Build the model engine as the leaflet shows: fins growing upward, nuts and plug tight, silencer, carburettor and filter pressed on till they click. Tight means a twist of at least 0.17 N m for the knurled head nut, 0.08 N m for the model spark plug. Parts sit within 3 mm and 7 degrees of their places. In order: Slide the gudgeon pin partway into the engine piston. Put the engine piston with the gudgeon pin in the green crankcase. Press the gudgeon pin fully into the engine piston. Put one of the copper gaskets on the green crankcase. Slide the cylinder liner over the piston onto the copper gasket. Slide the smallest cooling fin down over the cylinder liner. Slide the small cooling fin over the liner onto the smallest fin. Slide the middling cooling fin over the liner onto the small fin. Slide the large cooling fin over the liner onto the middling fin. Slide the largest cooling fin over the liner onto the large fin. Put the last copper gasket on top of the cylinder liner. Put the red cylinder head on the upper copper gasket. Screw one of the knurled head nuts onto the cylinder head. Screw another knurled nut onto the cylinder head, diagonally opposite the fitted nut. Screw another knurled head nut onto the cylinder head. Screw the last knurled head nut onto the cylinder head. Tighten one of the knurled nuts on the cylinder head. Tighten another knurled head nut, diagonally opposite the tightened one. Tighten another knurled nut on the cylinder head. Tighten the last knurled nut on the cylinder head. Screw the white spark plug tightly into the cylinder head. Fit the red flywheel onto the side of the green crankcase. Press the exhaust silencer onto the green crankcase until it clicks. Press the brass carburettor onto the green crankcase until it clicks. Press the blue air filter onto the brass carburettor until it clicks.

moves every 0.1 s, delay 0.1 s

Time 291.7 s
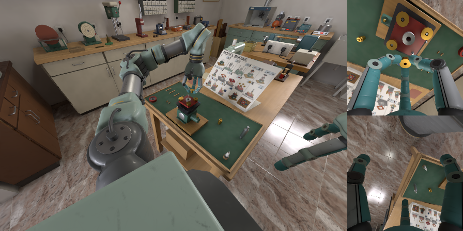C545 R575560273500600500448500586142t500418647i571541647m429541647e609518214 L522584383501600499402501478018t500517646i514492646m485491647e458548366 E559545

L488503499500469500500
L493501499500480500500
L496500499
hold
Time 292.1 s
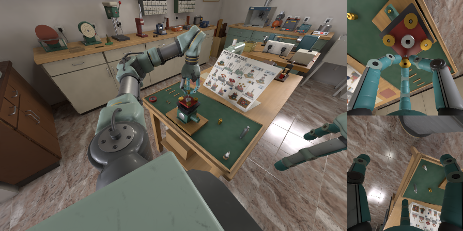C545 R575560273500600500448500586142t500418647i571541647m429541647e609518214 L518586383500600500419500442018t500517646i514492646m485491647e454550365 E559545

hold
hold
L500501498501501500500t500491496m514509492
L501503498
L501505498
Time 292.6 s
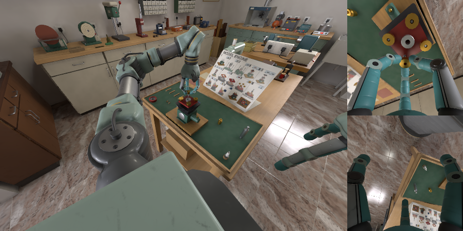C545 R575560273500600500448500586142t500418647i571541647m429541647e609518214 L518586383500600500420500441018t500517646i514492646m485492647e454550365 E559545

L501505498
L500506498
L500505498
hold
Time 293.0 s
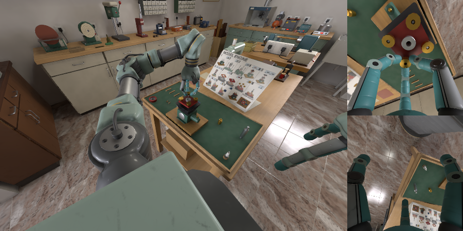C545 R575560273500600500448500586142t500418647i571541647m429541647e609518214 L518589383500600500419500441018t500517646i514492646m485492647e454551365 E559545

hold
hold
L499498498
hold
hold
